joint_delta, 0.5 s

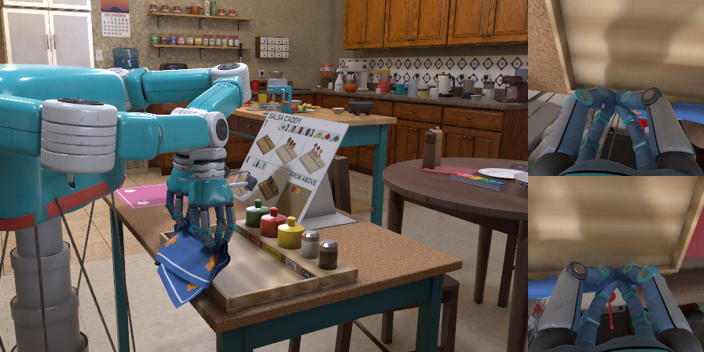R joints 84 32 -76 97 -102 90 -7, 453 -75 857, 11 -10 -99, -1 -99 10, 5, tips 0 -12 120, 8 0 121, 0 7 121, -5 0 119. L joints 95 28 -88 105 -81 81 93, 343 39 856, -12 11 -99, 99 0 -12, 3, tips 0 9 120, 9 0 120, 0 -8 120, -6 0 119. Torso joints 385. Base. Camera 762 -905 1183, -24 95 -21, 97 25 1

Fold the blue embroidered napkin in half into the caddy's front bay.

R528381494275498474399495t500514492i474500480m500473480r521500484 L474571486458486503385497t500485490i476500482m500524482r520500485 B500500500
